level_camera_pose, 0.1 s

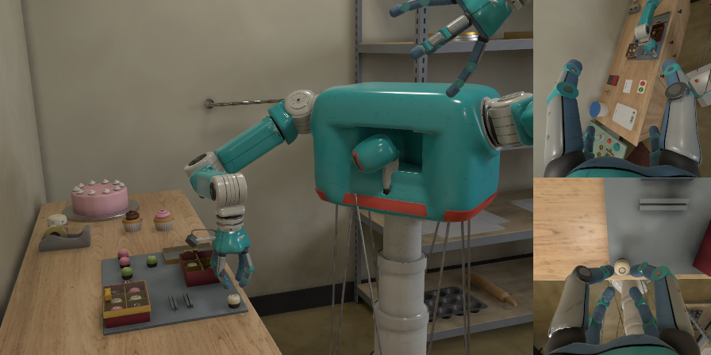R -96 526 1214, -1 100 1, 48 -1 88, 34, tips 0 -24 124, 24 0 123, 0 24 123, -24 0 123. L 236 22 877, -75 58 32, 38 -1 92, 126, tips 0 73 123, 73 0 123, 0 -73 123, -73 0 123. Base. Camera 601, -1 23 97, 100 3 0
R476631554499600501548499588034t500500500i500500500m500500500r500500500 L559505469425558532538499592126t500500500i500500500m500500500r500500500 B500500500

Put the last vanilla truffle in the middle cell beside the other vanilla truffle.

R476632554499600501548499588034i500500501
